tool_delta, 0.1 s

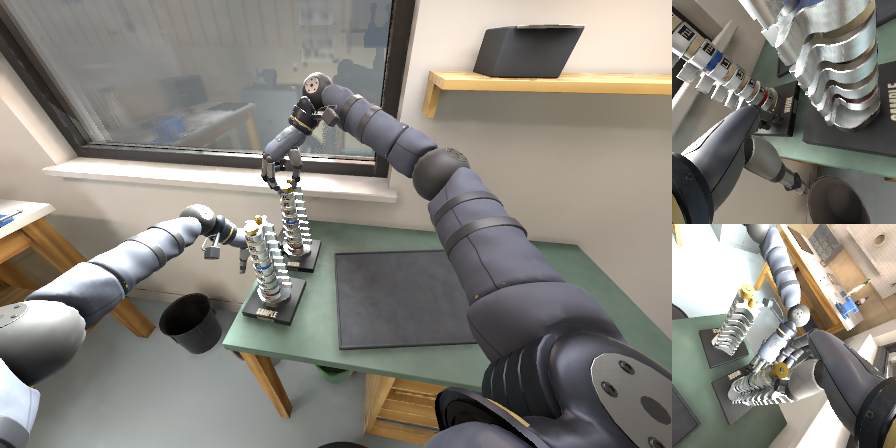R -125 278 499, 0 100 0, -90 0 -44, 22, tips 15 28 125, 24 66 126, 6 65 126, -10 40 65, -21 39 59. L -222 518 452, 2 100 2, -91 2 -42, 96, tips 15 12 123, 21 -104 125, 4 -107 125, -12 -107 122, -28 -104 102. Base. Head -29 39. Camera 552, 0 63 78, 100 0 0

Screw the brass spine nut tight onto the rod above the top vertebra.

R499499501500500511484t501509497i500498500m500499500r500501499l500500499 L501500506497501500500t500500501i500498500m499500501l500499500 B500500500 E500500
